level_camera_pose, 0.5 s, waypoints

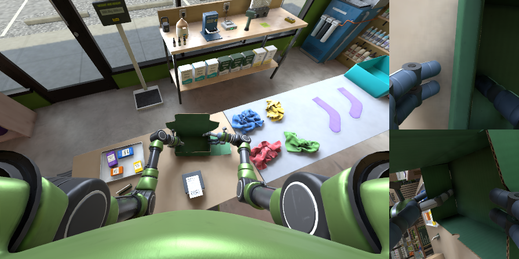R 86 823 403, -84 50 20, 49 86 -10, 73, tips 0 -46 145, 12 44 147, -12 45 147. L -136 909 388, 2 98 19, 100 -2 1, 35, tips 0 30 146, 12 -22 147, -12 -22 147. Base. Head 0 60. Camera 1735, 0 87 50, 100 0 0
R522706351416550520549586490073t500500500i500500500m500500500 L466727347502598519600498501035t500500500i500500500m500500500 B500500500 E500500

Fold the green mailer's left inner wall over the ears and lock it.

R521709350415548519547587489095i500534493m500508499 L466728347501598519600498501031t500495499m500501500
